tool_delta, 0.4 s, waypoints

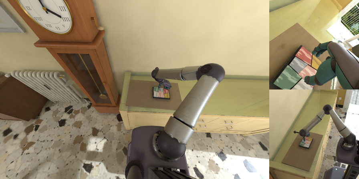R 284 711 525, 0 100 0, 100 0 0, 68, tips 15 5 124, 24 88 125, 6 88 125, -10 40 65, -22 40 57. Base. Camera 820, 0 82 58, 100 0 0

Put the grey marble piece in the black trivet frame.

R448501434500500469499t500500500i500500500m500500500r500500502l500500501 B500500500
